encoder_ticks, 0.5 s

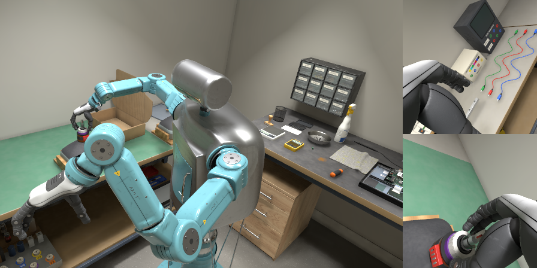R joints 126 88 -119 112 60 -66 57, 473 -489 207, 0 0 -100, 90 -45 0, 45, tips 15 17 124, 24 77 126, 7 77 125. L joints 86 40 -22 90 51 -115 18, 552 352 419, 0 0 -100, -100 0 0, 96, tips 15 12 123, 21 -106 124, 4 -106 125. Torso joints 296. Base. Camera 492 863 909, -39 -80 -47, -92 37 12
3479,3051,693,3321,2733,1296,2696,45,15,17,124,24,77,126,7,77,125,3023,2508,1797,3071,2624,739,2257,96,15,12,123,21,-106,124,4,-106,125,296,0,0,2048

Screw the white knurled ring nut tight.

3447,3083,735,3191,3073,1448,2048,34,15,24,124,24,69,126,6,75,125,3023,2508,1798,3073,2624,739,2257,96,15,12,123,21,-106,124,4,-106,125,296,0,0,2048
